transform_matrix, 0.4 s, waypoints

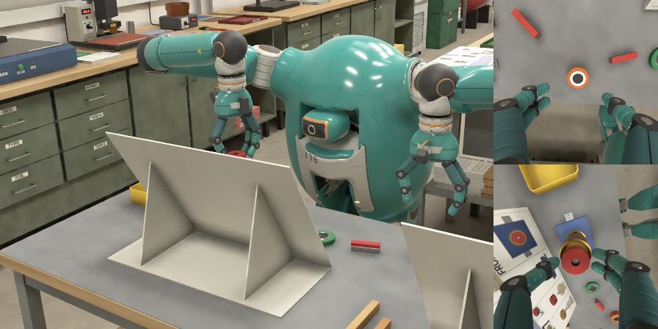R 427 -77 161, 1 1 -100, -96 28 -1, 47, tips 0 -33 146, 12 32 147, -12 31 146. L 370 347 114, 0 0 -100, 0 -100 0, 78, tips 0 48 145, 12 -47 147, -12 -47 147. Base. Camera 1498 726 637, -76 -55 -35, -57 82 -5
right matrix: -0.277 -0.961 0.009 0.427 -0.961 0.277 0.007 -0.077 -0.009 -0.006 -1.000 0.161; gripper: 0.047; thumb: 0.000 -0.033 0.146; index: 0.012 0.032 0.147; middle: -0.012 0.031 0.146
left matrix: 1.000 0.000 -0.001 0.370 0.000 -1.000 0.000 0.347 -0.001 0.000 -1.000 0.114; gripper: 0.078; thumb: 0.000 0.048 0.145; index: 0.012 -0.047 0.147; middle: -0.012 -0.047 0.147
base: 0.000 0.000 0.000

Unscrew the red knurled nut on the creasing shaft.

right matrix: -0.926 -0.378 0.001 0.427 -0.378 0.926 0.005 -0.077 -0.003 0.005 -1.000 0.161; index: 0.012 0.031 0.146; middle: -0.012 0.032 0.146
left matrix: 1.000 0.000 0.000 0.370 0.000 -1.000 0.000 0.347 0.000 0.000 -1.000 0.114; index: 0.012 -0.046 0.147; middle: -0.012 -0.046 0.147
